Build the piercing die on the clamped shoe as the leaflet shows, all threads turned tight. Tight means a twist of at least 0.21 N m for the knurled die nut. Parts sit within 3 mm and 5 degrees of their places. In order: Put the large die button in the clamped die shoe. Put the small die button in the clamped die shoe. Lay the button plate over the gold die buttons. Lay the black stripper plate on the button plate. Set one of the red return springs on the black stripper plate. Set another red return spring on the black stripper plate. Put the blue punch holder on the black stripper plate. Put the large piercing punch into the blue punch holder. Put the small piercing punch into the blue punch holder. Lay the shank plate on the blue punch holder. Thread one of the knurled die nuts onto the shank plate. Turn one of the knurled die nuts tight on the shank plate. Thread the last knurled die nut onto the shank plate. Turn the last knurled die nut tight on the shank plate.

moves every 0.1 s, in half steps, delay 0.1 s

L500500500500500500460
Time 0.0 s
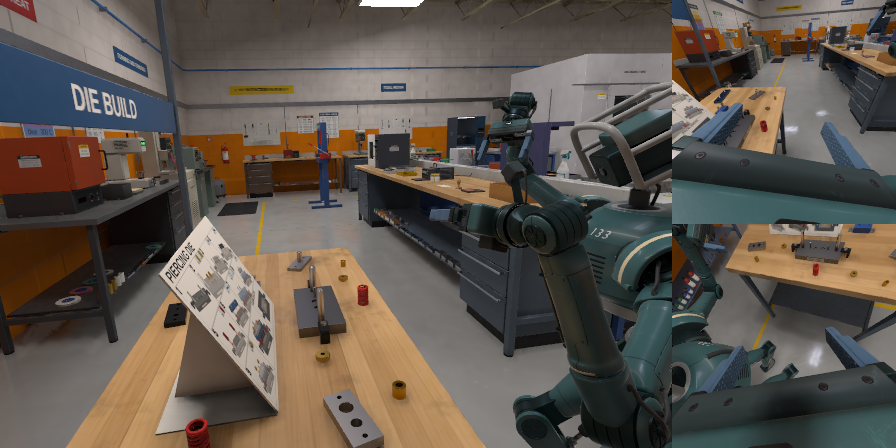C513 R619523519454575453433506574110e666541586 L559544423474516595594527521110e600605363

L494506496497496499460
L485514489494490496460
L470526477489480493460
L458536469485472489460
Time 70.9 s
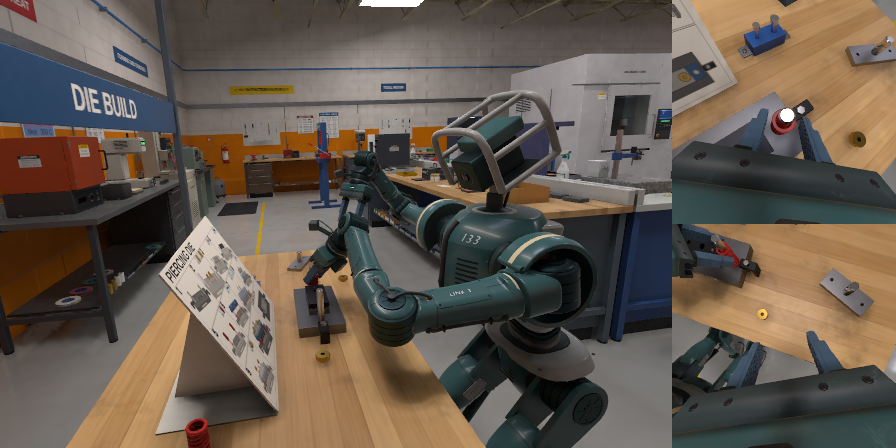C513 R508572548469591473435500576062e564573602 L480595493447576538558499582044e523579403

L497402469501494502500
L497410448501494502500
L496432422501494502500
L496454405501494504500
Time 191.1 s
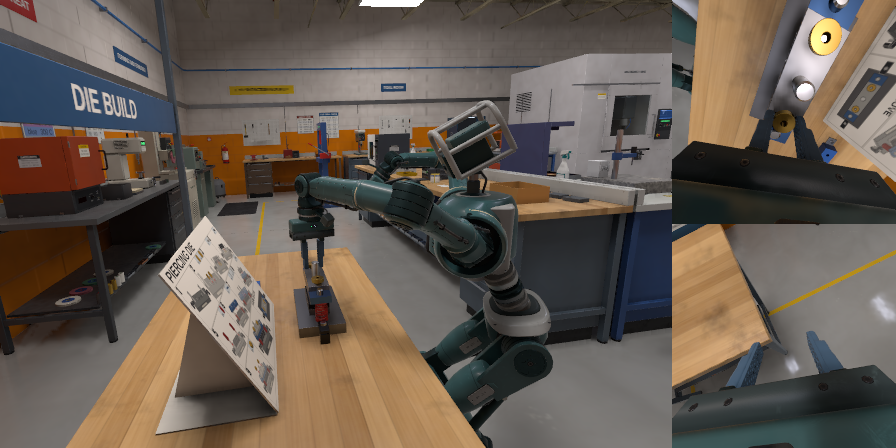C513 R523569631436577506509500600062e628534654 L483585484499600500402500479029e536537430

L504500500499612498500e494512496
L503500501499616498500
L503500501499616498500
L503500501497616499500
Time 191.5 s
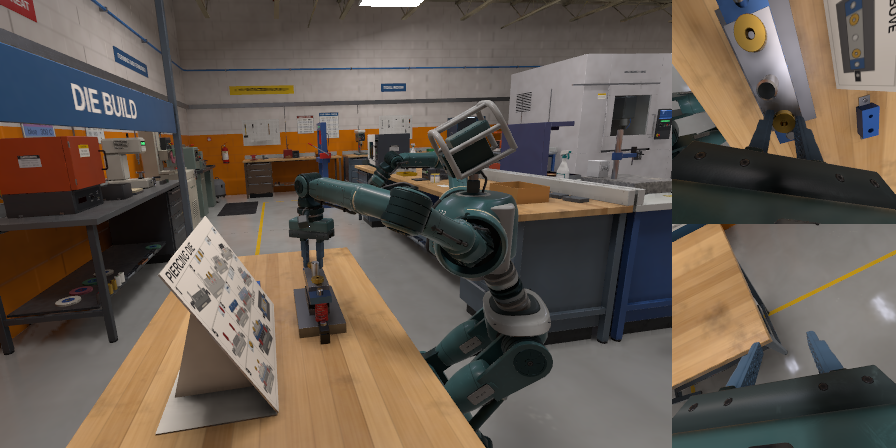C513 R523569631436577506509500600062e628533654 L483585484500600500417500555029e534540429

L504500500498618501500e497510497
L504500500499618498500
L503500501499616498500
L503500503499616498500
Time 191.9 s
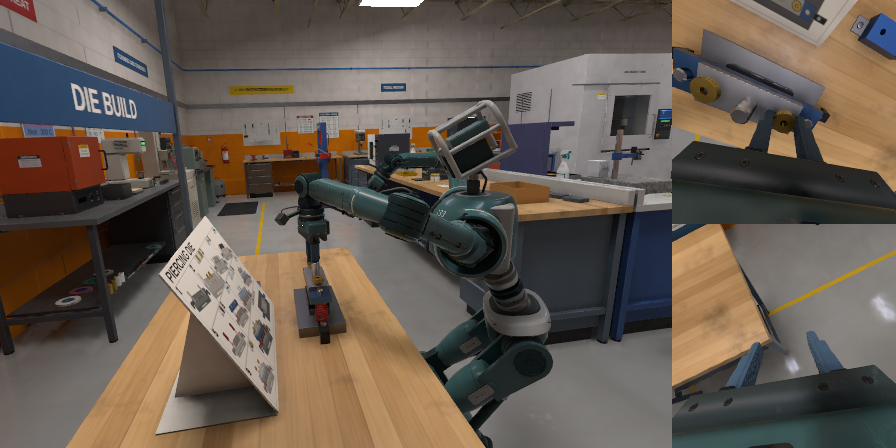C513 R523569631436577506509500600062e628534654 L483586483500600500485500599029e533543428

L503500503497616499500e496508500
L503500501497616499500
L503500501497616499500
L503500503500616500500e497508499
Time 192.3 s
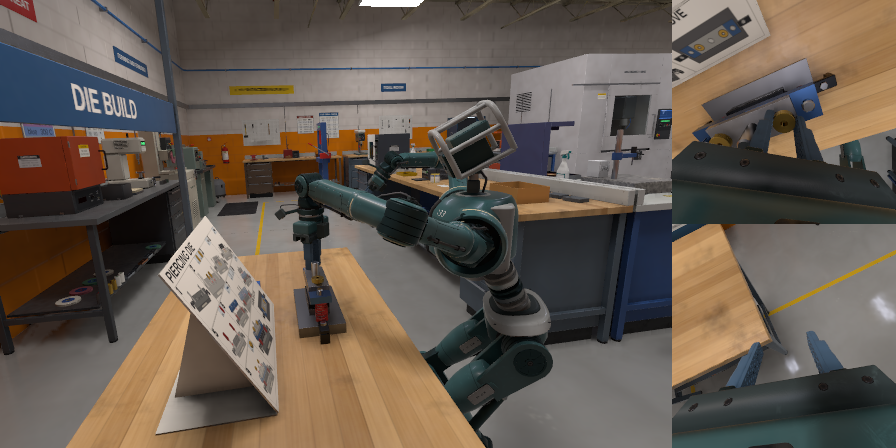C513 R523569631436577506509500600062e628533654 L483586483500600500562500578029e532545428

L503500503500616500500
L503500503498616501500
L503500503497616499500
L503500503497616499500e497506499
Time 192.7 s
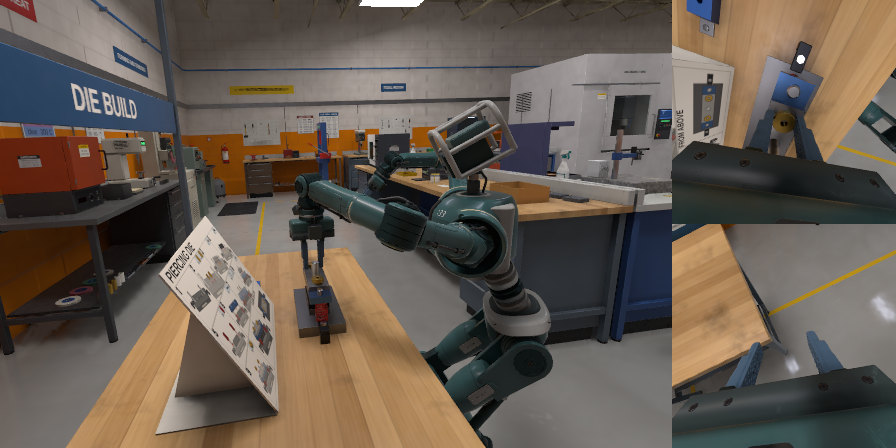C513 R523569631436577506509500600062e628534654 L483586483500600500600500509029e531547428

L503500503500616500500
L503500503500618500500
L503500503499616498500
L503500503499618498500e498506501
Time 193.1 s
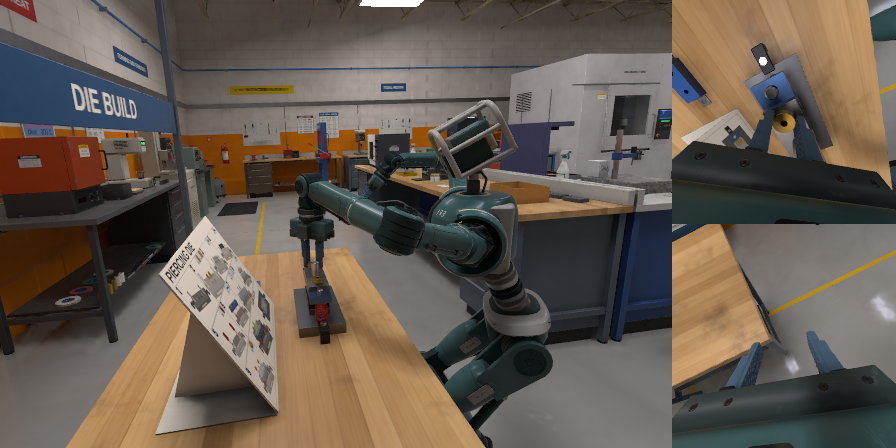C513 R523569631436577506509500600062e628533654 L483586483499600500574501433029e530549428

L503500503499618498500
L503500503499616498500
L503500503497616499500
L503500503497612499500e498502501
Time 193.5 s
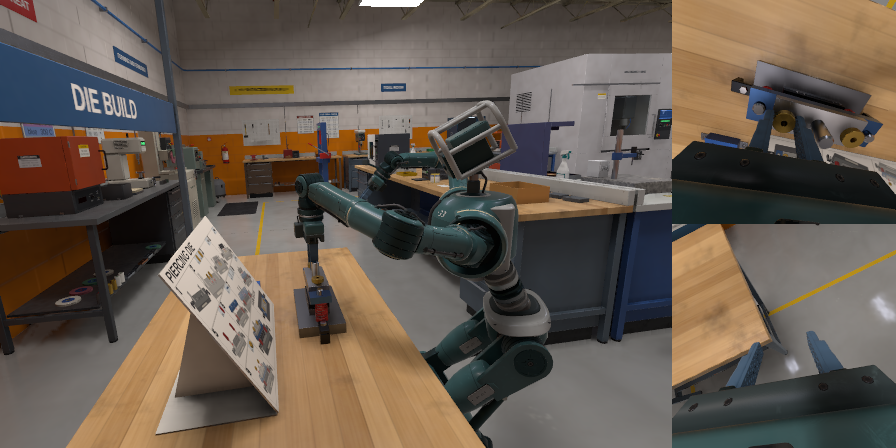C513 R523569631436577506509500600062e628534654 L483586483499600501502501400029e530551428

L503500503497598499500
L503498503499578498500
L503498503499546498500
hold
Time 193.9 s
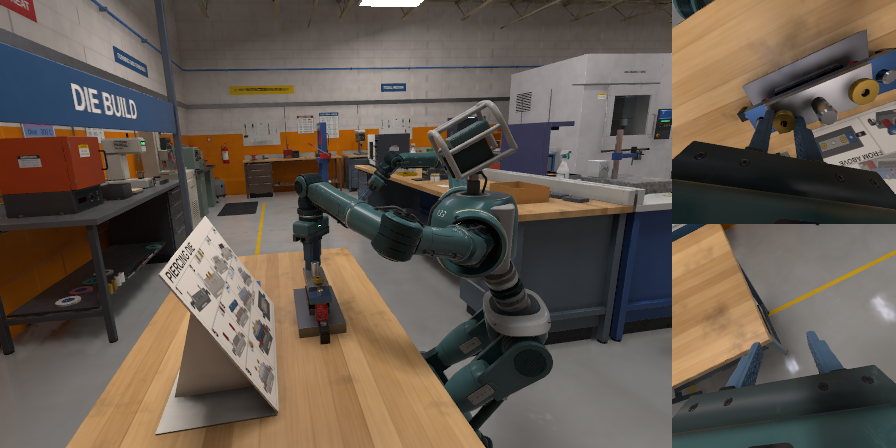C513 R523569631436577506509500600062e628534654 L483586483500600501449500414029e530552428

hold
hold
L503498503500494500510
L503498503500480500508
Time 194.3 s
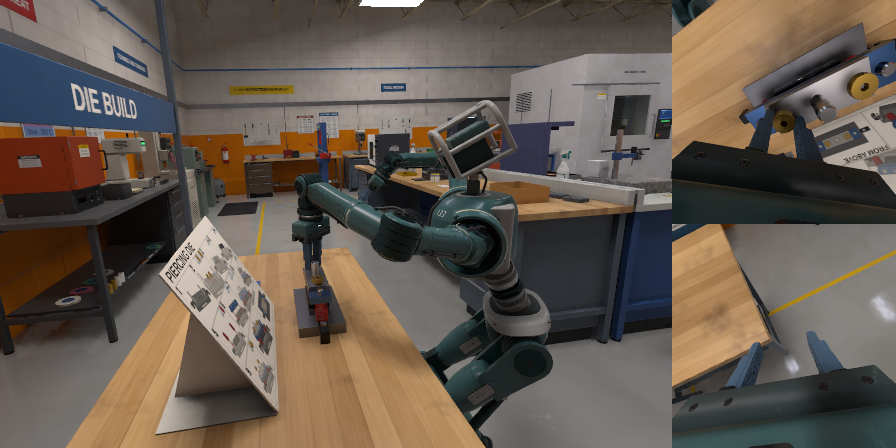C513 R523569631436577506509500600062e628534654 L483586484500600501450500414034e530552428

L503500501500444500500
L500502500500408500500e503490501
L500500500500390500500
L500498500500386500500
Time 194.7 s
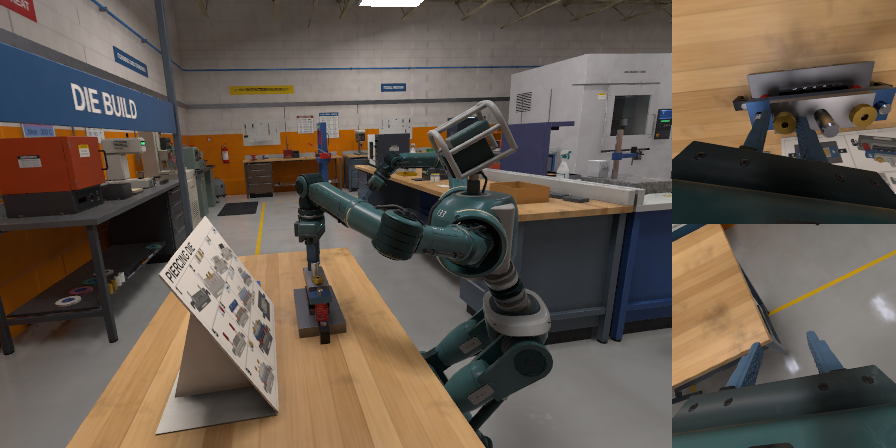C513 R523569631436577506509500600062e628533654 L483586484500600500504500400037e530550428

L500500500502388499500
L500500500503386501500e506492498
L500500500501386502500
L500500500500386500500
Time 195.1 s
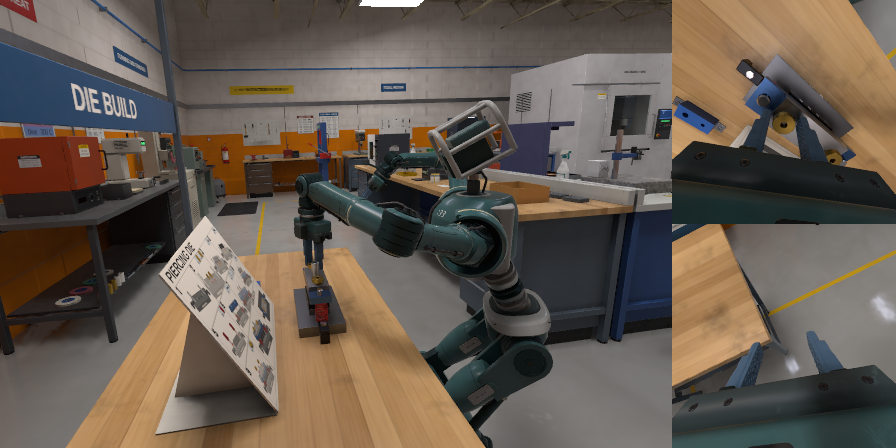C513 R524569631436577506509500600062e628534654 L483586484499600500576500434037e531549428

L500500500502386499500e504488500
L499500498503388501500
L500500500501388502500
L500500500500386500500e504492500
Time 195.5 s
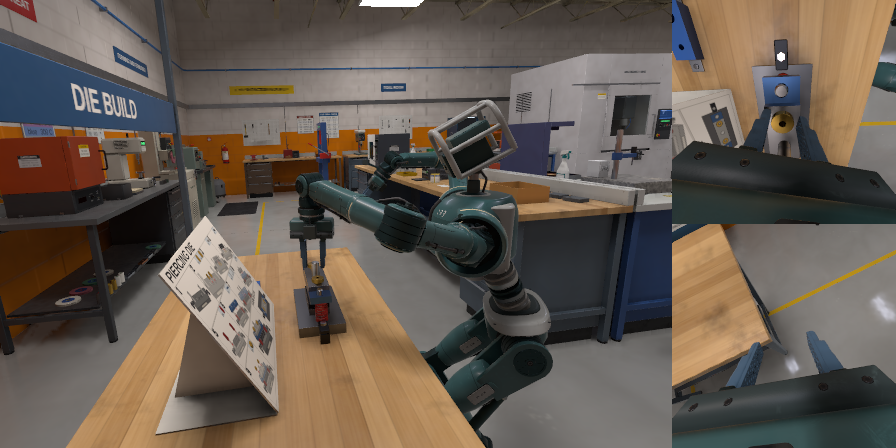C513 R524569631436577506509500600062e628533654 L483586484499600500599501510037e531547428

L500500500502386499500
L500500500502386499500
L500500500500386500500e505486502
L500500500500386500500
